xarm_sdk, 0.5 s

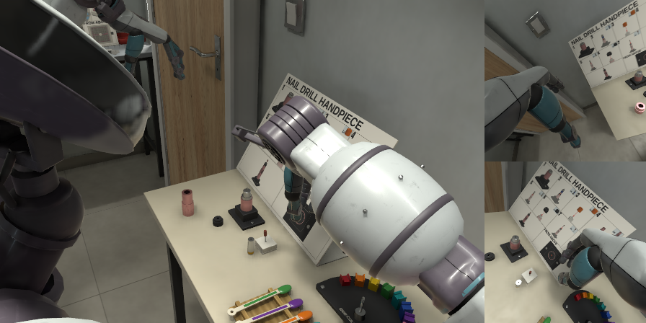R 625 114 133, -1 5 -100, 94 34 1, 23, tips 22 36 153, 34 79 155, 9 80 155. L 525 579 278, 0 0 -100, -100 0 0, 119, tips 21 13 152, 30 -130 154, 6 -130 154. Camera 155 -376 628, 48 72 -51, 84 -55 1
right.set_servo_cartesian([625.1, 113.7, 132.7, 179.6, -3.0, 109.8])
right.set_gripper_position(162)
right.move_thumb(21.6, 36.3, 153.0)
right.move_index(34.1, 78.9, 155.2)
right.move_middle(9.1, 79.9, 154.7)
left.set_servo_cartesian([525.1, 578.9, 277.6, -179.9, -0.1, -90.0])
left.set_gripper_position(850)
left.move_thumb(21.4, 13.5, 151.9)
left.move_index(29.9, -129.6, 153.6)
left.move_middle(5.8, -130.1, 154.5)

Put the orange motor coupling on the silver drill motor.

right.set_servo_cartesian([696.3, 18.5, 108.9, 179.4, -3.8, 80.5])
right.set_gripper_position(160)
right.move_thumb(20.9, 36.5, 153.9)
left.set_servo_cartesian([525.1, 578.6, 277.7, -180.0, 0.0, -90.0])
